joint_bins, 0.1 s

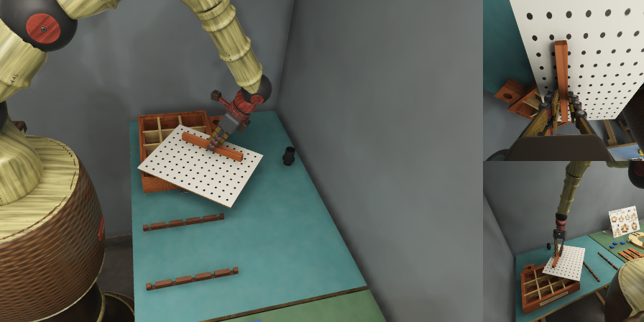R joints -20 47 7 95 29 50 29, 518 284 1005, -37 26 -89, -54 -84 -3, 17. Torso joints 409. Base. Camera 432 -581 1743, 15 72 -68, 99 -14 8

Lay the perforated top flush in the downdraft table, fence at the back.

126 124 131 134 144 119 134 0 128 128 128 128
